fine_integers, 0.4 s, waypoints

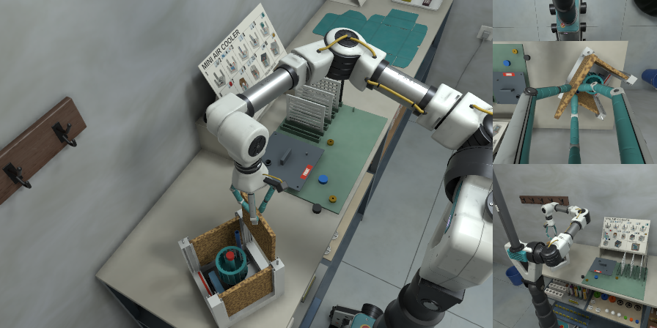R 462 83 342, -1 -3 -100, 52 85 -3, 15, tips 0 -14 200, 12 6 198, -12 6 198. Base. Camera 160 542 1217, 36 -52 -78, -87 -49 -7
46245,8347,34208,8465,30248,-459,1481,0,-1430,19971,1224,611,19818,-1199,605,19849,0,0,0

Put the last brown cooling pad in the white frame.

46706,8332,25018,8483,30414,-643,40,0,-538,19689,1059,32,19681,-1044,39,19729,4,21,-3
